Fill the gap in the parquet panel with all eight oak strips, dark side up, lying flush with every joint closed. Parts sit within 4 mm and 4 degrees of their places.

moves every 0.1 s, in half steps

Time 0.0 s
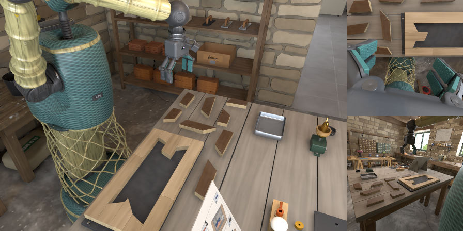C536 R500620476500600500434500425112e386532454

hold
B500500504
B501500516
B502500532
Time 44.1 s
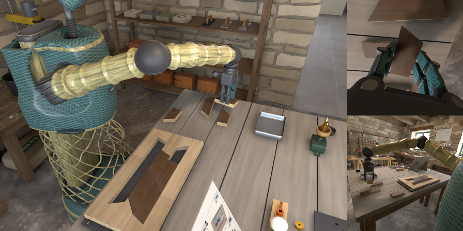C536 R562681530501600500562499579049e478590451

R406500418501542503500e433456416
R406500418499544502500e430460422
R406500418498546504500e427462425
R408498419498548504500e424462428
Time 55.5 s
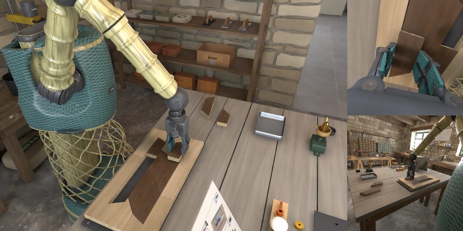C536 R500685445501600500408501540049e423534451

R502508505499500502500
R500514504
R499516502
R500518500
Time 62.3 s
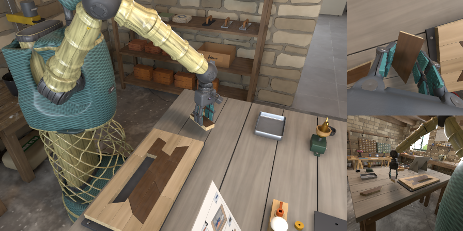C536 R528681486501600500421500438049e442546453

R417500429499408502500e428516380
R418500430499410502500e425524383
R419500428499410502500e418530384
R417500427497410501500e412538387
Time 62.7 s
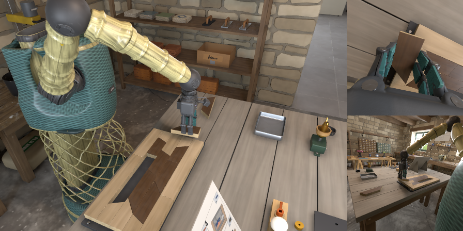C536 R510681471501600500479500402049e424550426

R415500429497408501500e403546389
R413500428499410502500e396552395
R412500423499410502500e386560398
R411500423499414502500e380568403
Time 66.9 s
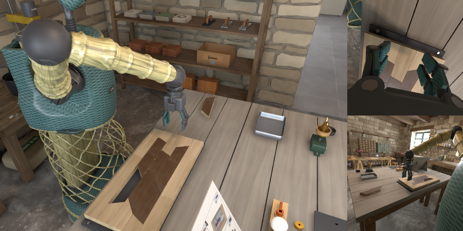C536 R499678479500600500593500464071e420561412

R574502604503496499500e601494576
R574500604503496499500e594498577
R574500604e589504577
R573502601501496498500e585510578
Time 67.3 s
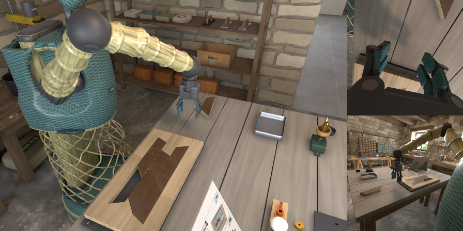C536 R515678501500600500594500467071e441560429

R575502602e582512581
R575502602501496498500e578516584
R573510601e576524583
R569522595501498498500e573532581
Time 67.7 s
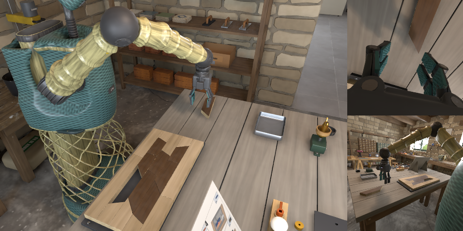C536 R531679524500600500595500470071e459564448

R553538571503498499500
R533546546
R516536519
R505520504
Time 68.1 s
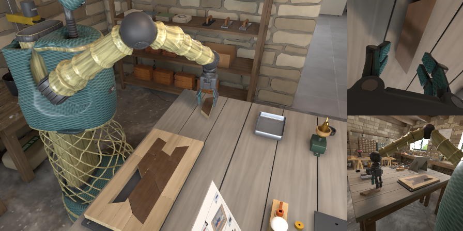C536 R539688535499600501596501470071e469570458

hold
R501502498
hold
hold
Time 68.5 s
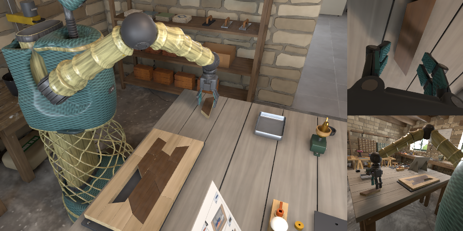C536 R540689535500600501596500470071e469571458

R501512509498498499500
R504526517
R505532515
R501528507
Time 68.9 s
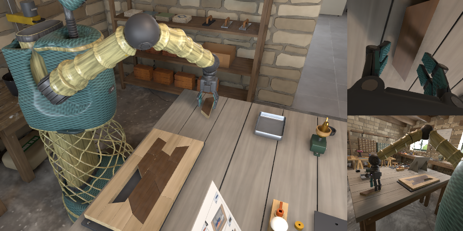C536 R540693538500600500596500471071e472572462

R499516502
hold
hold
R500498500500500500466
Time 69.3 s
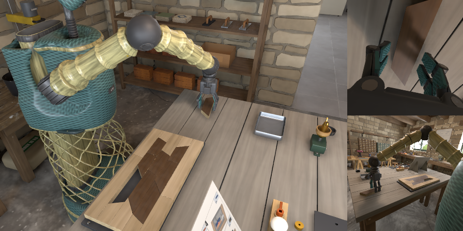C536 R540695538500600500596500471071e472573462

hold
hold
hold
hold
hold
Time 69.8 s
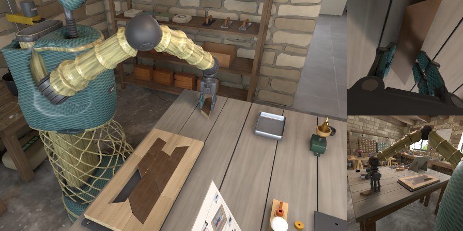C536 R540695538500600500596500471049e472573462

R500486500
R498468499500502500500e489488491
R489442485500512500500e472470480
R476430464500526500500e453452472
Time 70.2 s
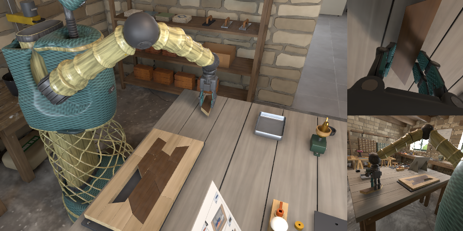C536 R539689536500600500595500467049e469570460

R457444435500542500500e439444460
R441472411500554500500e430446450
R435490400499562502500e426448453
R432496397499566502500e423450460
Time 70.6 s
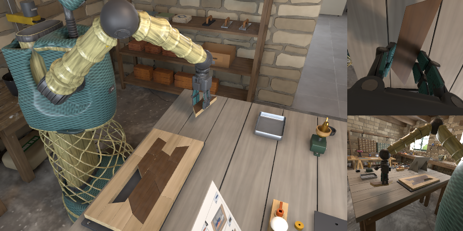C536 R528681519501600500575500434049e454558450

R433498399499572502500e423450466
R433498399499576502500e424450475
R434500397499580502500e422450484
R433500399499582502500e422452490
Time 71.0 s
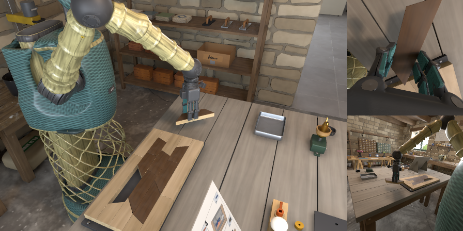C536 R513681496500600501528501404049e437547444

R433498399497584501500e424454495
R432498397497586501500
R434498397498586499500
R434498397498586499500
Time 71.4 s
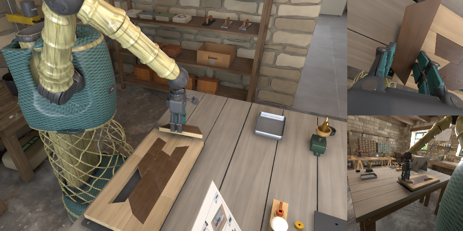C536 R499681474500600501464501407049e420537443

R434498397497586501500e438466514
R434498397499586502500
R432498397499584502500
R434498397497582501500
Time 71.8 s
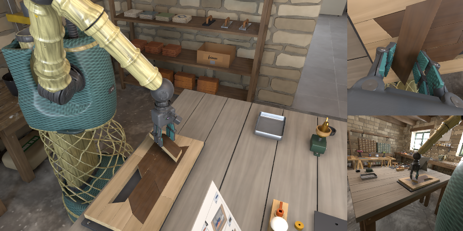C536 R484681452500600501415501447049e407531445

R434498397497578501500e460480518
R434498397497574501500e464484509
R433498395497570501500e469488507
R434498397497566501500e474492507
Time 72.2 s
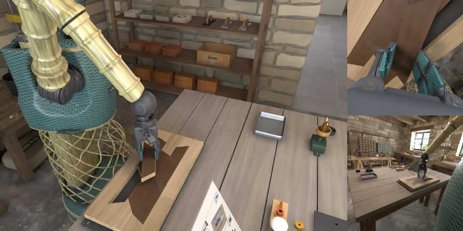C536 R469681429500600501400500501049e398528446

R438502403497558501500e480496501
R444506410497548501500e489500495
R460514434497534501500e503504493
R476520462497520501500e514506493
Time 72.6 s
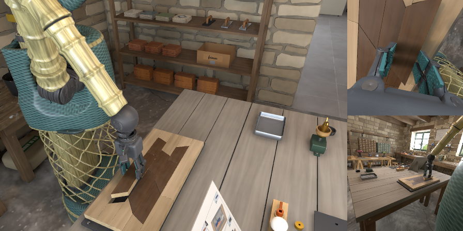C536 R457683411501600501407500537049e393528443

R492516484e519506497
R500510496e513504499
R500504500e508502501
Re502500501
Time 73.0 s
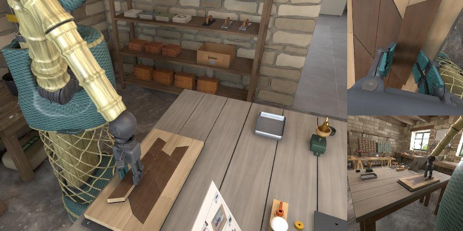C536 R456686409500600500408500540049e396529443

hold
hold
R499500502
R498504504499502502500
R498510504
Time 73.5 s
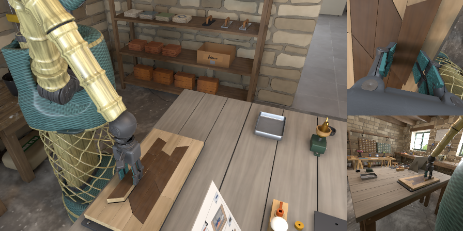C536 R456687410499600500409499541049e397529443

R499516502
R500518500
R500518500
R501512503
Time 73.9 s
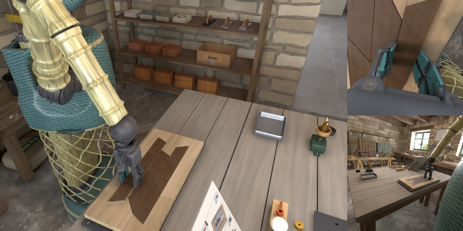C536 R456691410499600500409499541049e400530442

R501504503
hold
hold
hold
R500500500500500500522
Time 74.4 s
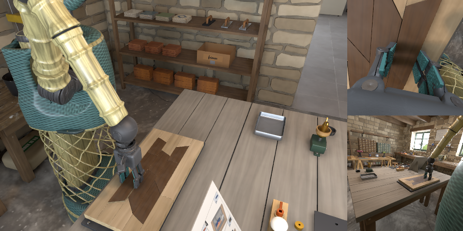C536 R456691410499600500409499541049e401531441

hold
hold
hold
hold
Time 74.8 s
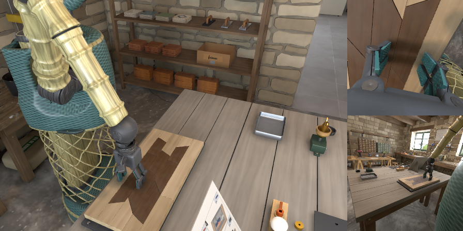C536 R456691410499600500409499541071e401531441

hold
R499482502500500500540
R499462502500500500540
R499430502500500500530e446474528
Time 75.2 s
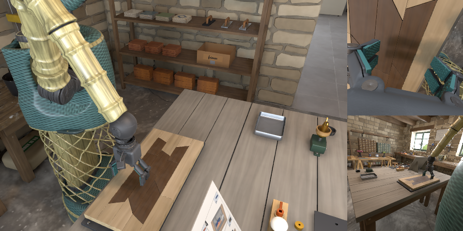C536 R456685410499600500409499541111e398529443

R499404502e427468537
R499402502e448464559
R500412500e499462599
R504426502e530468616
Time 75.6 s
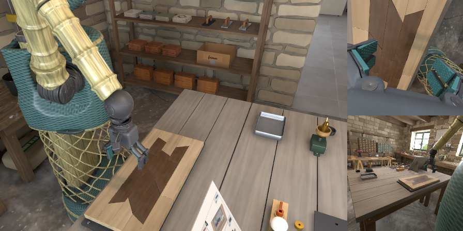C536 R456665409500600500409500541112e389521457

R505442504e531478595
R501462503500500500500e520488558
R499484497e509496525
Re504500506
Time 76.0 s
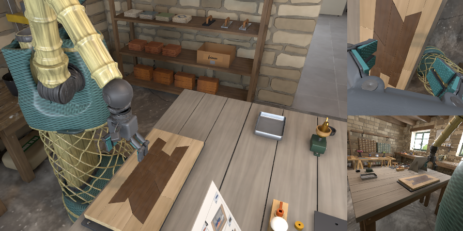C536 R456658410500600500409500541112e393518471

hold
hold
hold
hold
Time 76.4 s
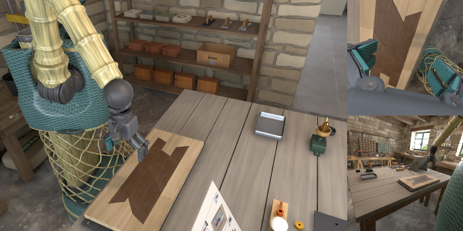C536 R456658410500600500409500541112e393518471

hold
hold
hold
hold
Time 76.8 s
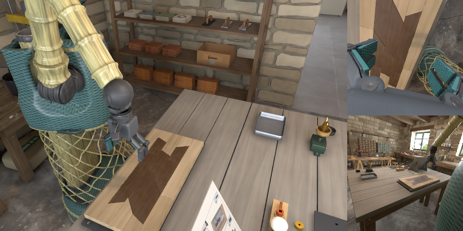C536 R456658410500600500409500541112e393518471

done
